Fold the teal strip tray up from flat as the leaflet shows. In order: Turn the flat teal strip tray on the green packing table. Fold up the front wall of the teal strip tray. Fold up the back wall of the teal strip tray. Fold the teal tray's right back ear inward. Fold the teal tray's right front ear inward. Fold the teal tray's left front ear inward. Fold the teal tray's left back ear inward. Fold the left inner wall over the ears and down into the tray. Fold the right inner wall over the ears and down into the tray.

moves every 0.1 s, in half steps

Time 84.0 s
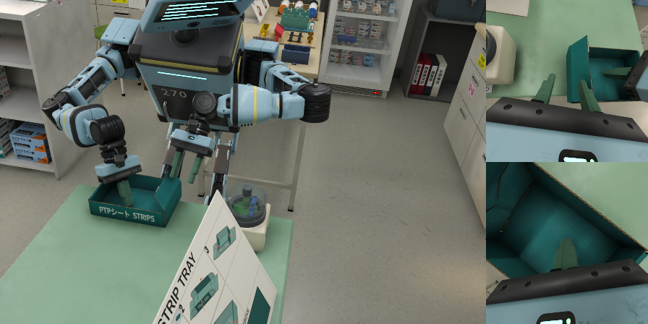C534 R432707491526591467422499437000e367674564 L468685493476575438407500536045e558641536

L464530472503484498500e445504479
L471538474503486498494
L479544485502486499500
L489546498500486500494
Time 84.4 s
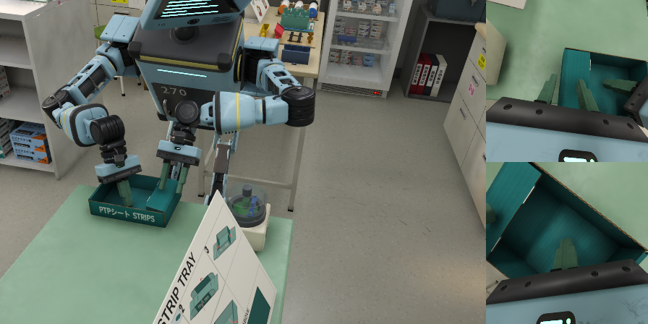C534 R432707491526591467422500437000e368673564 L462692489484577438403500526039e547643532

L497538500498486501500
L503538500500488500494
L507536500502492499500
L506534498502496499494
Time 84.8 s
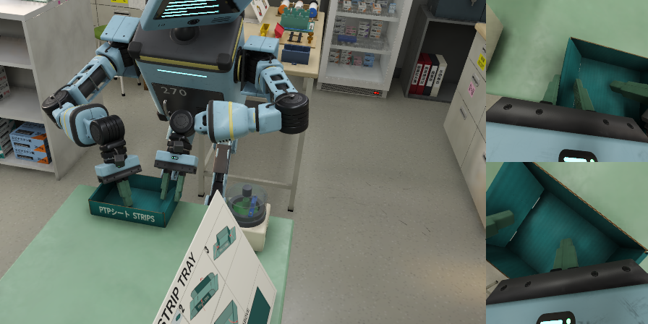C534 R432707491526591467422500437000e368673564 L462700489489577437402500517028e544648531

L505526496500500500500
L503520498500500500494
L504508499500500500500
L504508499500500500494
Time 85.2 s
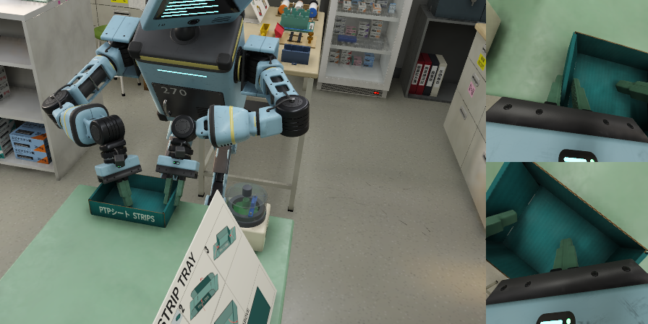C534 R432707491526591467422499437000e368673564 L463703489488576437401499517019e545650531

L504508499
L506506498
L506504498502498496494
L509502498
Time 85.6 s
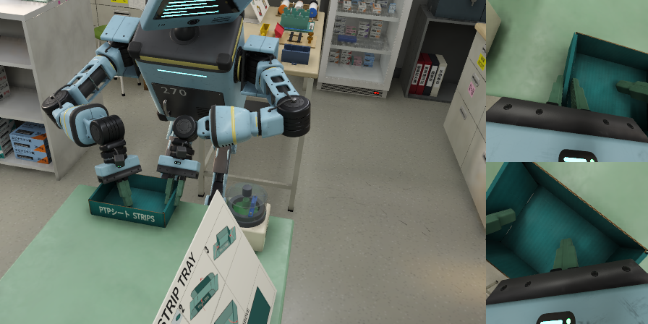C534 R432707491526591467422500437000e368673564 L463703488488576436402499517015e546650531

L509500498
L508500497500500497495
R498514501 L506500498
L503500498500500497497
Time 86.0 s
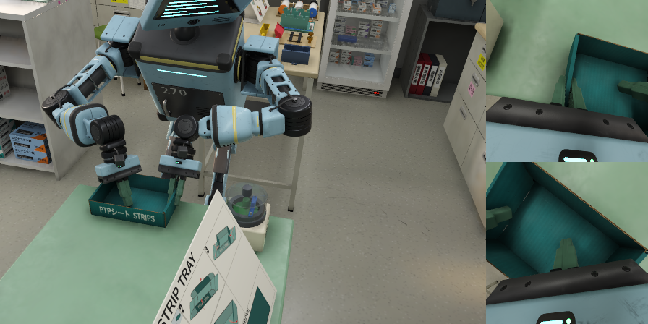C534 R432707491526591468423500437000e368673564 L464702488488576437402499518009e547650532

hold
hold
L502508499
L502516499500498500497
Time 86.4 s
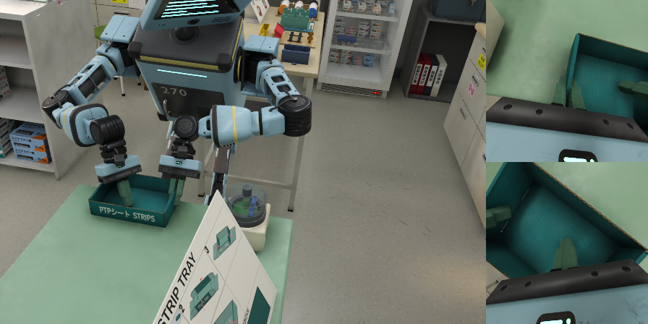C534 R432707491526591468423500437000e368673564 L464702488488576436402500518006e547650531

L502522499502498499504
L502526499
L502530499
L502530499
